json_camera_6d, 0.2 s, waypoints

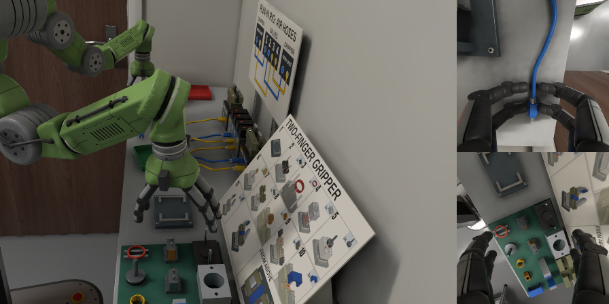R -97 122 798, 2 83 56, 98 10 -18, 126, tips 18 -74 147, 18 74 147, -18 74 147, -18 -74 147. L -343 -224 1647, -10 87 49, -98 0 -20, 11, tips 18 14 131, 18 -13 131, -18 -14 131, -18 14 131. Base. Camera 642, 10 -87 -49
{"right": {"position": [-0.097, 0.122, 0.798], "rotation": [0.201, -0.555, 0.807, 0.979, 0.096, -0.177], "gripper": 0.126, "thumb": [0.018, -0.074, 0.147], "index": [0.018, 0.074, 0.147], "middle": [-0.018, 0.074, 0.147], "ring": [-0.018, -0.074, 0.147]}, "left": {"position": [-0.343, -0.224, 1.647], "rotation": [0.174, 0.499, -0.849, -0.979, -0.003, -0.203], "gripper": 0.011, "thumb": [0.018, 0.014, 0.131], "index": [0.018, -0.013, 0.131], "middle": [-0.018, -0.014, 0.131], "ring": [-0.018, 0.014, 0.131]}, "base": [0.000, 0.000, 0.000]}

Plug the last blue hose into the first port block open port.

{"right": {"position": [-0.097, 0.123, 0.798], "rotation": [0.201, -0.555, 0.807, 0.979, 0.097, -0.177], "gripper": 0.126, "thumb": [0.018, -0.074, 0.147], "index": [0.018, 0.074, 0.147], "middle": [-0.018, 0.074, 0.147], "ring": [-0.018, -0.074, 0.147]}, "left": {"position": [-0.344, -0.222, 1.647], "rotation": [0.165, 0.498, -0.852, -0.981, -0.008, -0.195], "gripper": 0.004, "thumb": [0.018, 0.011, 0.131], "index": [0.018, -0.008, 0.131], "middle": [-0.018, -0.015, 0.130], "ring": [-0.018, 0.015, 0.130]}, "base": [0.000, 0.000, 0.000]}
